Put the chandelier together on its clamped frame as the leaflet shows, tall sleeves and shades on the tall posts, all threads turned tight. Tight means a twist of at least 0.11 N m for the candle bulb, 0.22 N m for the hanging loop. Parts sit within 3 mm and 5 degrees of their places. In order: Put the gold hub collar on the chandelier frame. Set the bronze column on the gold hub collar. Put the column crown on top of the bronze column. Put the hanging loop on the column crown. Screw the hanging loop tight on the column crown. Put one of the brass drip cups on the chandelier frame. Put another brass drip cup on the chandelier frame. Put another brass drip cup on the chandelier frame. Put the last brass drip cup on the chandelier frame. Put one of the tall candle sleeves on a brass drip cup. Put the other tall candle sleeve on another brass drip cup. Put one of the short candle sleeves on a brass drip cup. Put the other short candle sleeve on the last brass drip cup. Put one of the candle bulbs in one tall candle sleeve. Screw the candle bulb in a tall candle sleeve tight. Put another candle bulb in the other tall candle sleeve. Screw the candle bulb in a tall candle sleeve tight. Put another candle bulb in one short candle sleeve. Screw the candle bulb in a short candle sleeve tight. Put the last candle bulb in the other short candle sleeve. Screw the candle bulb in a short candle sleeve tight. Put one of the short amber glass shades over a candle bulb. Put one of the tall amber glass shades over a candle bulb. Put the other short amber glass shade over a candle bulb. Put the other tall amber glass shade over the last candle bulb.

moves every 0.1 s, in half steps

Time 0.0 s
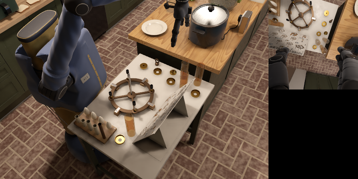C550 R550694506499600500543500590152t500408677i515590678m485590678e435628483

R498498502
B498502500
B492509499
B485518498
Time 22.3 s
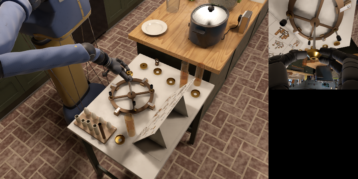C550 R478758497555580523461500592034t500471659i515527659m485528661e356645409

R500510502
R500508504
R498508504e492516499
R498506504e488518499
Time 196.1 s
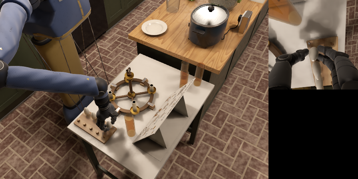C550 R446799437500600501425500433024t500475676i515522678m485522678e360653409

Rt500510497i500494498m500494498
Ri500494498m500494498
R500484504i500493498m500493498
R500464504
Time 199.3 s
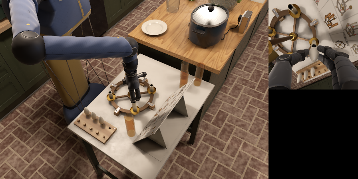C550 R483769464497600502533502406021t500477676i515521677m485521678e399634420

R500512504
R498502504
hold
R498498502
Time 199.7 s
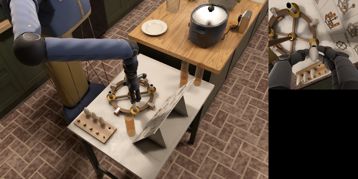C550 R483771464498600501533502406021t500477676i515521677m485521678e400635420

hold
hold
hold
R498502504
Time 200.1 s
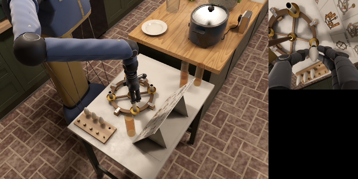C550 R484771464498600501533502406021t500477676i515521677m485521678e400635420

R498506504500506500500
R500504502500542500500i500495499e496514496
R498502502500580500500
R498502502500600500500
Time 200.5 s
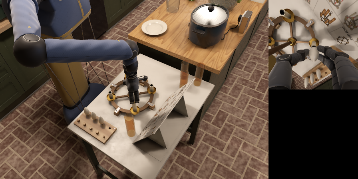C550 R484772465498600502505502400021t500477676i515521678m485521678e399637419

R498502502500604500500e481528489
R498502502502602500500
R498502502500602500500
R498502502500600500500e490524495
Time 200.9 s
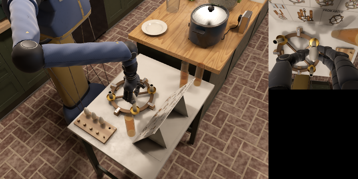C550 R484772464500600503436502423021t500477676i515521678m485521678e396642418

R498502502500600500500
R498502502500600500500
R496502502500600498500e483526493
R496502502500600498500
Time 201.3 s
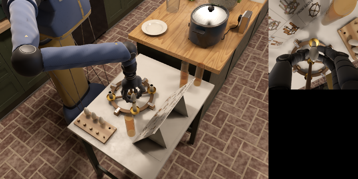C550 R484772464502600502401502484021t500477676i515521678m485521678e393646417

R496502502502600500500e490518495
R498502502502598500500
R498502502500600500500
R496500502500600500500
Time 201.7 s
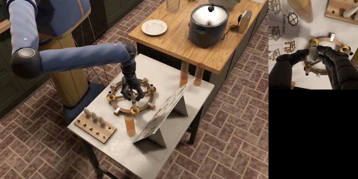C550 R484772464503600501415502553021t500477676i515521678m485521678e392649416

R496500502500600500500e498520498
R496500502500598500500
R496500504500600500500
R498500504500600500500e500516502
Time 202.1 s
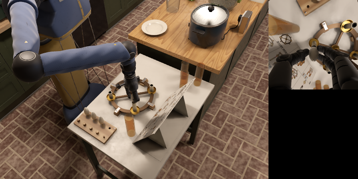C550 R484772464502600499471502596021t500477676i515521678m485521678e392653416

R496500504500598500500
R496502504500600500500
R496500504500598498500e500516500
R498500504500598500500
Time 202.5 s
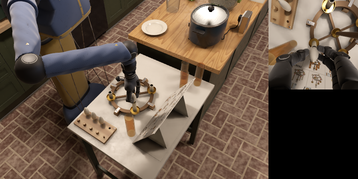C550 R483772464501600498533502594021t500477676i515521678m485521678e392656416

R498500504500598500500
R498500504500600500500e502518502
R498500504500600500500
R498500504500598500500e498516500
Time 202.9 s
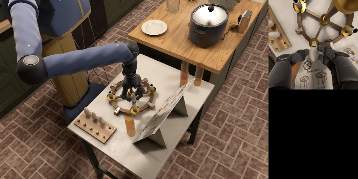C550 R483772464499600497591502542021t500477676i515521678m485521678e393659417

R498500504500598500500
R498500504500598500500e498516500
R498500504500600500500
R498500504500602500500e494512498
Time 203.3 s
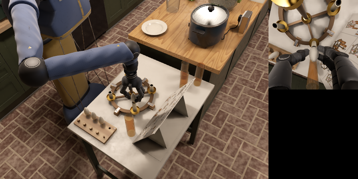C550 R483772464497600499596502472021t500477676i515521678m485521678e394662417

R498500504500592500500
R498498502500556500500
hold
R498500502500504500500
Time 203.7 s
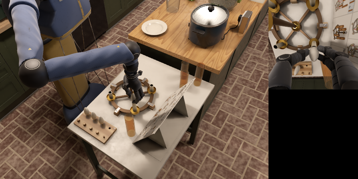C550 R483772464497600500575502434021t500477676i515521678m485521678e393663417

hold
hold
R498498502500494500500t500505498i500496499m500496499e502490500
R498496502500482500500t500501500i500499500m500499500e504476500
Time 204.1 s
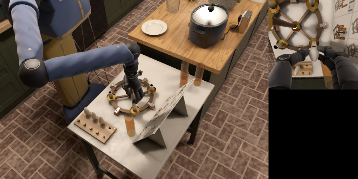C550 R483772464497600500575502434021t500477676i515521678m485521678e393662417

R498496502500458500500t500499500i500501500m500501500e504470500
R498496502500434498500t500498500i500502500m500502500
R496498502500420498500t500497500i500503500m500504500e498482498
R496498500500412498500t500497500i500504500m500504500
